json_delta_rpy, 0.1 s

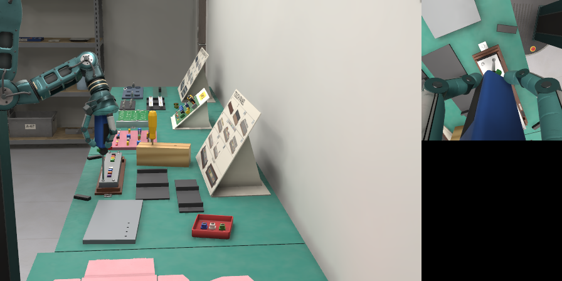R 288 99 165, 0 0 -100, -88 48 0, 39, tips 0 -24 151, 25 14 152, -27 16 152. Base. Camera 1130 -1434 638, -30 92 -26, 95 31 1

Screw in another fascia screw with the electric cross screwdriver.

{"arm": {"position": {"x": -0.2, "y": 0.5, "z": 5.1}, "rotation": {"roll": -0.1, "pitch": 0.1, "yaw": 0.3}, "grip": 0.17}}
